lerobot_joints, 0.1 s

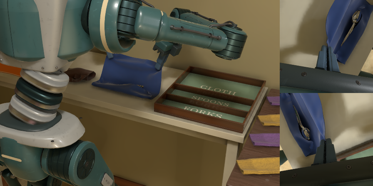R joints 62 54 -73 102 86 -70 -28, 459 -188 89, 5 36 -93, 95 -30 -6, 3. L joints 63 25 -72 92 76 -77 -19, 470 15 95, 0 -37 -93, -98 -18 7, 3. Torso joints 377. Base. Camera -886 -650 719, 82 33 -46, 38 -93 1
{"right_j1.pos": 61.6, "right_j2.pos": 53.6, "right_j3.pos": -73.0, "right_j4.pos": 102.2, "right_j5.pos": 85.7, "right_j6.pos": -70.1, "right_j7.pos": -28.0, "right_grip.pos": 2, "left_j1.pos": 63.0, "left_j2.pos": 25.5, "left_j3.pos": -72.2, "left_j4.pos": 91.6, "left_j5.pos": 76.5, "left_j6.pos": -76.7, "left_j7.pos": -18.6, "left_grip.pos": 2, "t1.pos": 377.1, "forward.pos": 0.0, "left.pos": 0.0, "turn_left.pos": 0.0}

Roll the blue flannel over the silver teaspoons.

{"right_j1.pos": 61.0, "right_j2.pos": 55.8, "right_j3.pos": -72.5, "right_j4.pos": 105.6, "right_j5.pos": 86.0, "right_j6.pos": -69.2, "right_j7.pos": -31.7, "right_grip.pos": 4, "left_j1.pos": 62.2, "left_j2.pos": 27.8, "left_j3.pos": -71.8, "left_j4.pos": 96.2, "left_j5.pos": 76.5, "left_j6.pos": -75.8, "left_j7.pos": -21.6, "left_grip.pos": 4, "t1.pos": 377.1, "forward.pos": 0.0, "left.pos": 0.1, "turn_left.pos": 0.0}
